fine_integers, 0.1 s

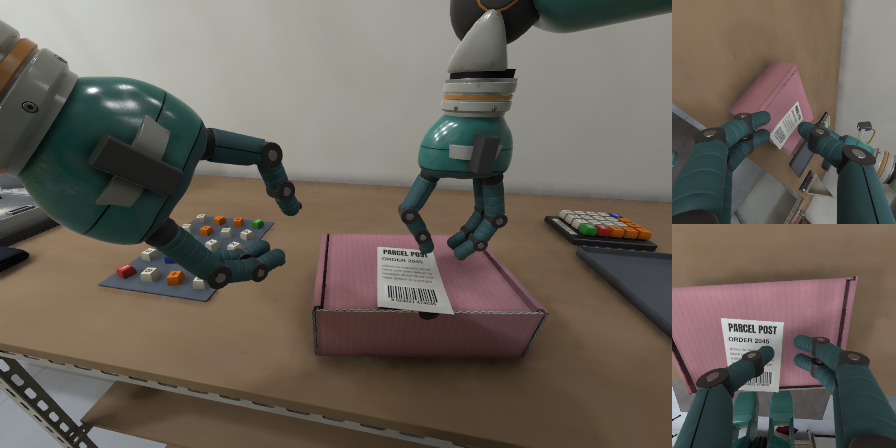R 466 -132 107, 0 -1 -100, -2 -100 1, 21, tips 0 -20 145, 12 19 146, -12 19 146. L 402 57 163, 54 -52 -66, 52 -42 75, 30, tips 0 24 146, 12 -23 146, -12 -23 147. Base. Head 0 28. Camera 199 0 275, 88 0 -47, 0 -100 0
46612,-13202,10662,31347,-265,8,2116,0,-1954,14499,1152,1884,14638,-1152,1859,14616,40167,5698,16311,21137,9682,3759,3000,0,2410,14565,1151,-2277,14633,-1151,-2323,14699,0,0,0,16,4891

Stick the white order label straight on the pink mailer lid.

46822,-14102,11162,31348,-265,145,1615,0,-1554,14399,1152,1484,14538,-1151,1559,14516,39872,4978,16331,20704,9918,3516,3024,0,2416,14561,1152,-2288,14628,-1151,-2355,14693,-3,-9,-1,25,4889
